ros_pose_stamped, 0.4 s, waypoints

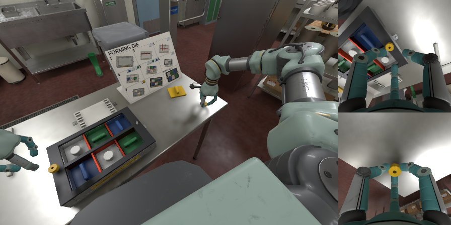R 493 -467 22, 0 0 -100, 46 -89 0, 24, tips 0 -20 146, 18 10 146, -17 9 146. L 425 286 170, 0 1 -100, -15 99 1, 41, tips 0 28 146, 25 -14 147, -25 -15 147. Base. Head -27 50. Camera 95 -35 591, 57 -29 -77, -45 -89 0
right_pose: {position: {x: 0.4925, y: -0.4671, z: 0.0216}, orientation: {x: -0.972, y: -0.234, z: 0.000, w: 0.001}}
right_gripper: {position: 0.0236}
right_thumb: {thumb_x: 0.0000, thumb_y: -0.0202, thumb_z: 0.1461}
right_index: {index_x: 0.0176, index_y: 0.0102, index_z: 0.1455}
right_middle: {middle_x: -0.0165, middle_y: 0.0092, middle_z: 0.1457}
left_pose: {position: {x: 0.4255, y: 0.2861, z: 0.1705}, orientation: {x: -0.076, y: 0.997, z: 0.004, w: 0.002}}
left_gripper: {position: 0.0415}
left_thumb: {thumb_x: 0.0000, thumb_y: 0.0284, thumb_z: 0.1462}
left_index: {index_x: 0.0250, index_y: -0.0144, index_z: 0.1466}
left_middle: {middle_x: -0.0250, middle_y: -0.0146, middle_z: 0.1467}
base: {forward: 0.0000, left: 0.0000, turn_left: 0.000}
head: {pan: -0.464, tilt: 0.868}

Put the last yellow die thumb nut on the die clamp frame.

right_pose: {position: {x: 0.4927, y: -0.4672, z: 0.0369}, orientation: {x: -0.972, y: -0.234, z: 0.000, w: 0.001}}
right_gripper: {position: 0.0074}
right_thumb: {thumb_x: 0.0000, thumb_y: -0.0057, thumb_z: 0.1390}
right_index: {index_x: -0.0019, index_y: -0.0013, index_z: 0.1348}
right_middle: {middle_x: 0.0026, middle_y: -0.0009, middle_z: 0.1347}
left_thumb: {thumb_x: 0.0000, thumb_y: 0.0285, thumb_z: 0.1462}
left_index: {index_x: 0.0252, index_y: -0.0144, index_z: 0.1465}
left_middle: {middle_x: -0.0249, middle_y: -0.0144, middle_z: 0.1468}
base: {forward: 0.0000, left: 0.0001, turn_left: 0.000}
head: {pan: -0.463, tilt: 0.868}
